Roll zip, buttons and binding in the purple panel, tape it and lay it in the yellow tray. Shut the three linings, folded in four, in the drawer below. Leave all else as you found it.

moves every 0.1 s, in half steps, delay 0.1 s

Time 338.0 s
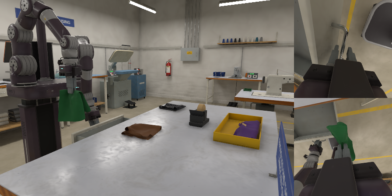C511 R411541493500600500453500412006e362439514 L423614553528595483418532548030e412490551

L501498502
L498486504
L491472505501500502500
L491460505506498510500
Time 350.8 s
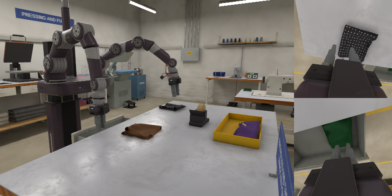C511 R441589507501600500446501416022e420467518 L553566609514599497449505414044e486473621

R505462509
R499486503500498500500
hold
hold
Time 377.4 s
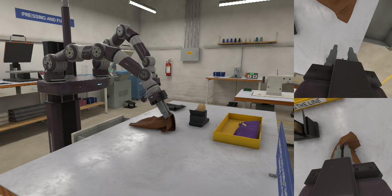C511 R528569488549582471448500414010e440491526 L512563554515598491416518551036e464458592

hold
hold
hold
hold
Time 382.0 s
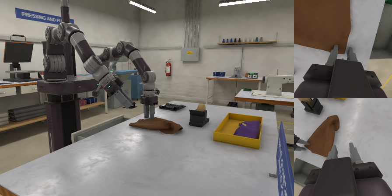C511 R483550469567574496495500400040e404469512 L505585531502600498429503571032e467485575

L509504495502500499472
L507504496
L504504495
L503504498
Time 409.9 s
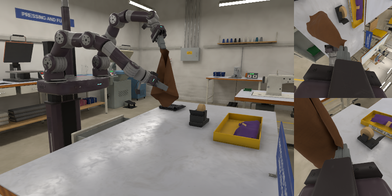C511 R528541533580547537543500409005e426477530 L525488545526582449537443427002e450437611

hold
hold
hold
hold
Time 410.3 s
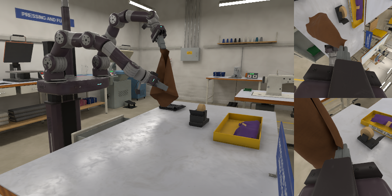C511 R528541533580547538543500409005e426477530 L525488545526582449537443427002e450437611

hold
hold
hold
hold
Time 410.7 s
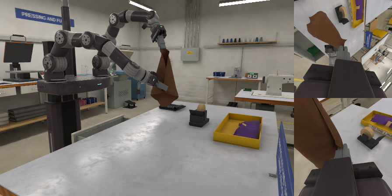C511 R528541533580547537543500409005e426477530 L525488545526582449537443427002e450437611

hold
hold
hold
hold
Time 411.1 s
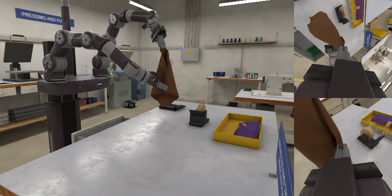C511 R528541533580547537543500409005e426477530 L525488545526582449537443427002e450437611

hold
hold
hold
hold
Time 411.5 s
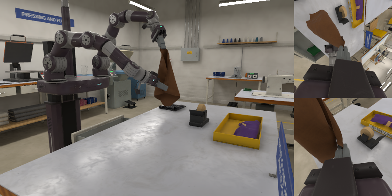C511 R528541533580547537542500409005e426477530 L525488545526582449537443427002e450437611

R485494490494498501500 L495498503505514492500
R476490479489498504500 L490498503508526486500
R472488477487498505500 L488498503509528483500
R470488478487496505500 L489500504510528482500
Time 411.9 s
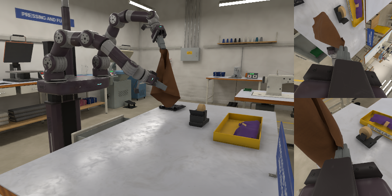C511 R526540531579550536543497410005e425474530 L524488545525582449527443422002e449437611

R470488478488496507500 L490500503510528482500
R472486477488496507500 L490500503509528483500
R473486479485496507500 L490500503510528485500
R473486479485496507500 L490500503511530484500
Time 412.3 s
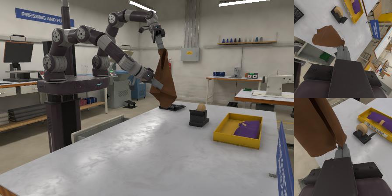C511 R520538526576557533546490412005e421469529 L522488546525582449502447415002e448436612

R472484480486496508500 L489500504510530482500
R472484480486496508500 L489500504509528483500
R472482480485496507500 L489500504509528483500
R472482480485496507500 L489500504509528483500
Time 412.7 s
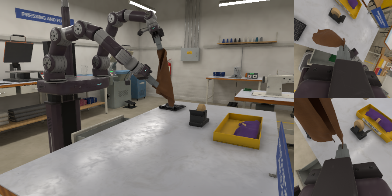C511 R514535521571564528549483414002e418463528 L520488547525583450477455414002e447436612

R472480480485496507500 L489502504511528484500
R472480480486496508500 L489504504511528484500
R469482479485496509500 L490504503509530483500
R470480481484496508500 L490504503509530483500
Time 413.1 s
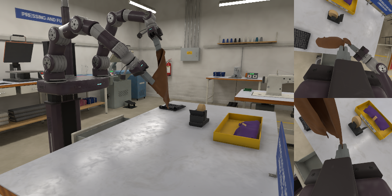C511 R508531516567570523552477418002e414457529 L519489547524584451453466418002e446435613

R471480483484496508500 L489504504509528483500
R471478483484496508500 L487504505509528483500
R471478483485496509500 L489506504510528482500
R472480484485496509500 L489506504510528482500
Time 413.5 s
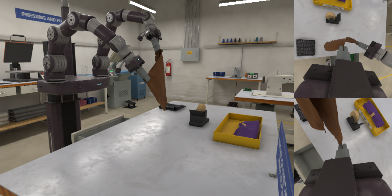C511 R502527512563576516556470423002e410452530 L517491548524584451432479430002e444434614

R472480484484496508500 L489508504510528485500
R472478484484496508500 L489508504510528485500
R473480486485496507500 L489508504510528482500
R473480486485496507500 L489510504510530482500
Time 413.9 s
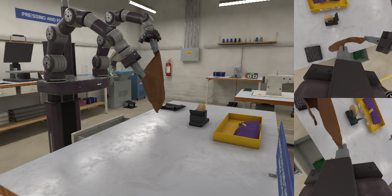C511 R496522508557581508560465428002e406447531 L515493549524585453417493445002e443434614

R473478486484496508500 L489510504509530483500
R474480488485496509500 L489510504509528483500
R476480491486496508500 L490512506509528483500
R476478491485496507500 L491512505510528482500
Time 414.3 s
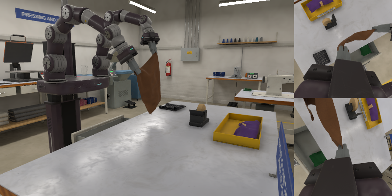C511 R491518505553585500564460435002e402444533 L513495549525585453407508465002e441433615

R476480491484496508500 L490512503511528484500
R477480493486496508500 L490510503510528485500
R478480495486496508500 L490512503509528483500
R478478495485498507500 L489512504509528483500
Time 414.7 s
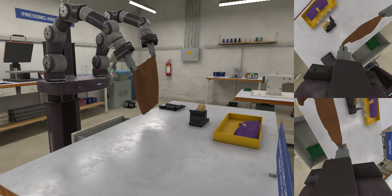C511 R486514503548587493569457441002e399441535 L511498550525585454403522487002e440433615

R478478495487498505500 L489510504510528482500
R479480496487496505500 L490512506510530482500
R480480498485496507500 L491512505509530483500
R482480497486496508500 L493512504509528483500
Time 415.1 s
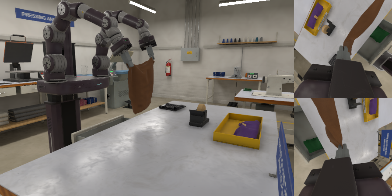C511 R481510502544588484572455447002e395438538 L509501551527585455407535511002e439432616

R483478499488496507500 L490512503509528483500
R484480500489498504500 L490512503510526485500
R488486500492498502500 L493506504505516490500
L497500502
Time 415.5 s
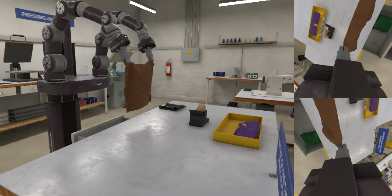C511 R478505501541588477575453453002e393437540 L508504551527585455416544532002e438432616

R498498501
hold
hold
hold
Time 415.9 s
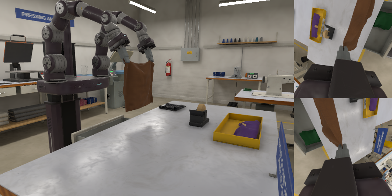C511 R478505501540588476576453455002e392436540 L508505551528585455418545535002e438432616

R497498502
R497498502
hold
hold
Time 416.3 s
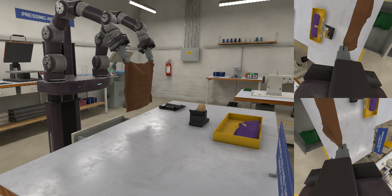C511 R477505501540588476576453455002e392436540 L508505551528585455418545534002e438432616

hold
hold
hold
hold
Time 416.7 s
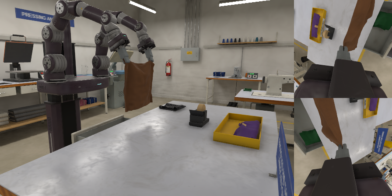C511 R477505501540588476576453454002e392436540 L508505551528585455418545534002e438432616

hold
hold
hold
hold
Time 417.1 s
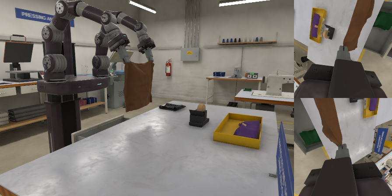C511 R477505501540588476576453455002e392436540 L508505551528585455418545534002e438432616

hold
R482518509502500503500 L487520513504502502500
R468538512504500507500 L476542522508502505500
R470548509504500507500 L478552522507502503500
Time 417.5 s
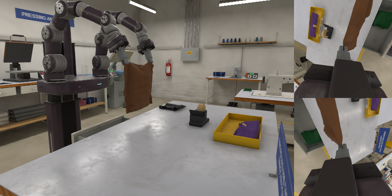C511 R475508502539589477576455454002e392436541 L506508553526586456417544536002e438432616

R482554501503500505500 L490554515505502504500
R500558493501500506500 L508558502506502506500
R520560486502500508500 L523560488508502505500
R536560478503500505500 L536558478507502503500
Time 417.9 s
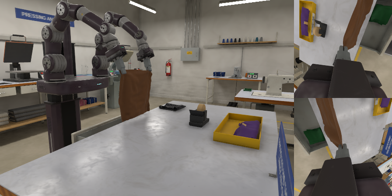C511 R473520502534592479579460453002e394439539 L506520555522589460416539539002e441435614

R546558472502500503500 L546556472505500501500
R551556469502500503500 L551556469504500500500
R555556467 L555556467506502499500
R557558466500500500500 L558558468
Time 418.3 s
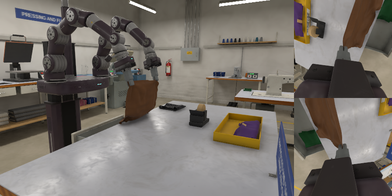C511 R484534495530593481580464452002e408447532 L516534548520591464416535542002e454444605

R557558466 L557558466502500496500
R555556467 L555556467502498496500
R550554470 L551552469502498496500
R545548473 L546546472502500496500
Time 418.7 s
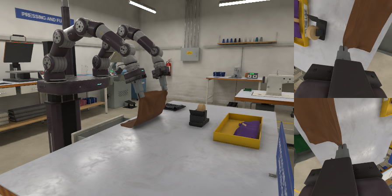C511 R497547488530594482580465452002e421461526 L529547541521592467416534543002e466457596

R539540476 L539538476
R531530481 L529530482
R521520488 L522520489
R510508494 L511508496
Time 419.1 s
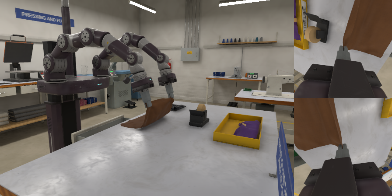C511 R505556483530594482580465452002e429473521 L537556536522592468417534543002e473470591

L502500499
hold
hold
hold
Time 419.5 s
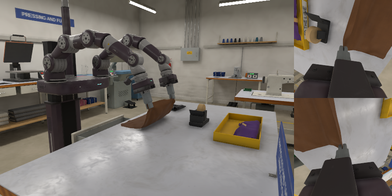C511 R506556482531593481580464452002e430476521 L538557535522592468417535543002e474472591

hold
hold
R490500503501500502500 L491502505
R481504507502500503500 L484506512501502502500
R465508516502500503500 L470508520505502504500
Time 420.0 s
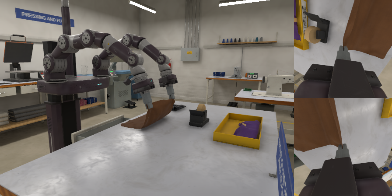C511 R505557483530594482580465451002e430476521 L537558536522592468417535543002e473472591

R455510527502498503500 L457510526507500503500
R445516533503498505500 L445518533505500501500
R438524537503500505500 L438524537505502501500
R437534538504500507500 L437534538509502504500
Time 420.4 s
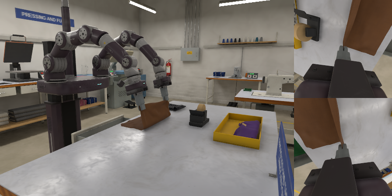C511 R495561488527595484581468451002e426470523 L527561542520594471417532545002e470467592

R435542539505500509500 L437542538510500505500
R438546537504500507500 L439546539508500505500
R440548536503500505500 L441548538507502503500
R447544532504500507500 L447546532509502504500
